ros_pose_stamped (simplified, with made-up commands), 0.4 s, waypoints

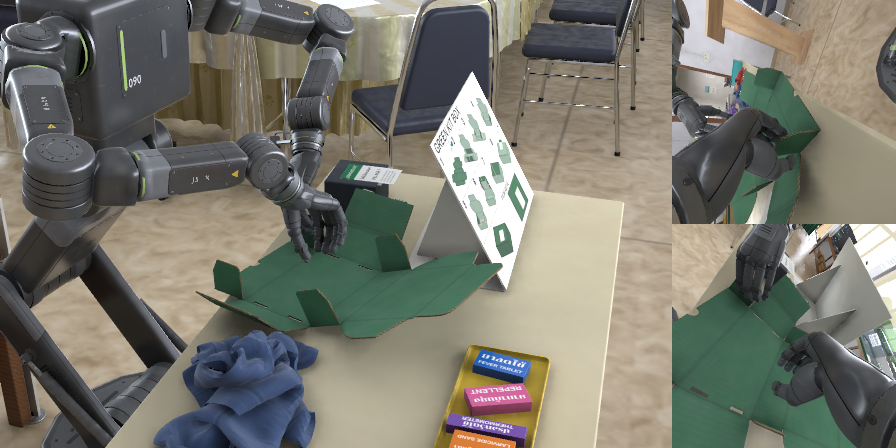R 466 -95 107, 18 -3 -98, 16 99 -1, 24, tips 15 28 124, 21 67 125, 5 66 125, -12 67 122, -28 69 110. L 365 84 47, 49 -9 -87, 17 99 0, 19, tips 15 -31 124, 21 -64 125, 4 -64 125, -12 -64 121, -28 -67 109. Base. Camera 1129 -1319 869, -40 79 -46, 89 45 0
right_pose: {position: {x: 0.4664, y: -0.0951, z: 0.1075}, orientation: {x: 0.078, y: 0.993, z: -0.010, w: 0.092}}
right_gripper: {position: 0.0237}
right_thumb: {thumb_x: 0.0152, thumb_y: 0.0280, thumb_z: 0.1242}
right_index: {index_x: 0.0212, index_y: 0.0672, index_z: 0.1252}
right_middle: {middle_x: 0.0045, middle_y: 0.0663, middle_z: 0.1250}
right_ring: {ring_x: -0.0121, ring_y: 0.0670, ring_z: 0.1218}
right_little: {little_x: -0.0277, little_y: 0.0688, little_z: 0.1096}
left_pose: {position: {x: 0.3653, y: 0.0837, z: 0.0474}, orientation: {x: 0.080, y: 0.963, z: -0.024, w: 0.256}}
left_gripper: {position: 0.0186}
left_thumb: {thumb_x: 0.0148, thumb_y: -0.0305, thumb_z: 0.1243}
left_index: {index_x: 0.0213, index_y: -0.0642, index_z: 0.1250}
left_middle: {middle_x: 0.0044, middle_y: -0.0640, middle_z: 0.1253}
left_ring: {ring_x: -0.0122, ring_y: -0.0641, ring_z: 0.1211}
left_little: {little_x: -0.0276, little_y: -0.0667, little_z: 0.1092}
base: {forward: 0.0000, left: 0.0000, turn_left: 0.000}

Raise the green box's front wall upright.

right_pose: {position: {x: 0.4573, y: -0.0661, z: 0.0325}, orientation: {x: 0.090, y: 0.996, z: -0.005, w: 0.003}}
right_gripper: {position: 0.0249}
right_thumb: {thumb_x: 0.0152, thumb_y: 0.0260, thumb_z: 0.1242}
right_index: {index_x: 0.0208, index_y: 0.0677, index_z: 0.1254}
right_middle: {middle_x: 0.0035, middle_y: 0.0673, middle_z: 0.1250}
right_ring: {ring_x: -0.0121, ring_y: 0.0676, ring_z: 0.1220}
right_little: {little_x: -0.0278, little_y: 0.0693, little_z: 0.1096}
left_pose: {position: {x: 0.3653, y: 0.0881, z: 0.0474}, orientation: {x: 0.085, y: 0.935, z: -0.033, w: 0.342}}
left_gripper: {position: 0.0168}
left_thumb: {thumb_x: 0.0150, thumb_y: -0.0303, thumb_z: 0.1245}
left_index: {index_x: 0.0222, index_y: -0.0640, index_z: 0.1248}
left_middle: {middle_x: 0.0037, middle_y: -0.0620, middle_z: 0.1254}
left_ring: {ring_x: -0.0122, ring_y: -0.0632, ring_z: 0.1211}
left_little: {little_x: -0.0277, little_y: -0.0647, little_z: 0.1092}
base: {forward: 0.0002, left: 0.0004, turn_left: 0.000}
